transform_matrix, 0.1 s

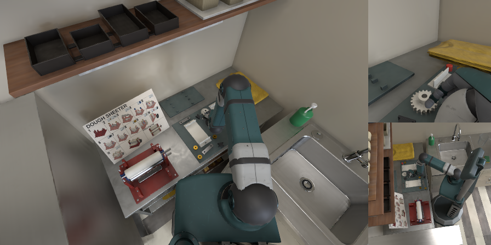R 629 43 65, 40 49 -77, 77 -63 0, 18, tips 15 24 124, 15 70 126, 6 43 74. Base. Camera 9 173 971, 53 1 -85, 1 -100 0
matrix: 0.488 0.774 0.403 0.629 0.600 -0.633 0.489 0.043 0.634 0.003 -0.774 0.065; gripper: 0.018; thumb: 0.015 0.024 0.124; index: 0.015 0.070 0.126; middle: 0.006 0.043 0.074
base: 0.000 0.000 0.000

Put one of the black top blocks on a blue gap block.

matrix: 0.477 0.792 0.381 0.637 0.620 -0.611 0.493 0.056 0.623 0.001 -0.782 0.045; middle: 0.006 0.044 0.075
